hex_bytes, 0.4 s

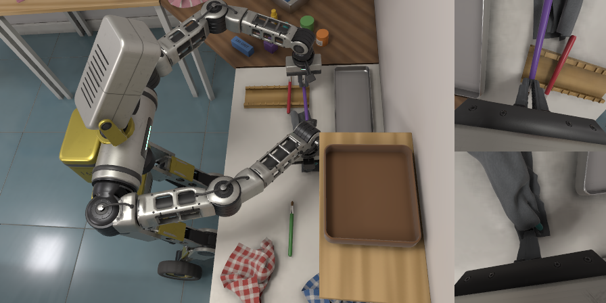R 53 1207 554, 4 100 0, 100 -4 -2, 0. L 62 1171 856, 0 100 0, -100 0 4, 9. Base. Camera 1222, -15 88 46, 98 17 0

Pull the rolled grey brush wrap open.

800800800800800800FA47817F77FB7F27E881FF0B800800800
